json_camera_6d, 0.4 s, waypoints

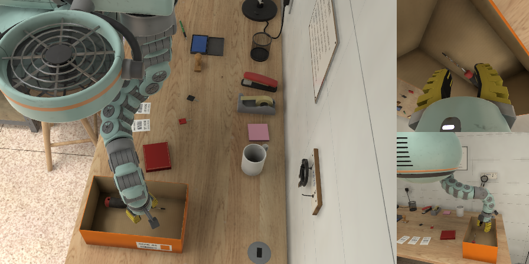R -171 242 1360, 3 43 90, -71 64 -29, 43. Camera 1363, 1 -58 -82
{"arm": {"position": [-0.171, 0.242, 1.360], "rotation": [0.702, 0.633, -0.327, -0.712, 0.641, -0.286], "gripper": 0.043}}

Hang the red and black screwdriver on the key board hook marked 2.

{"arm": {"position": [-0.232, 0.226, 1.392], "rotation": [0.940, 0.328, 0.089, -0.262, 0.867, -0.424], "gripper": 0.041}}
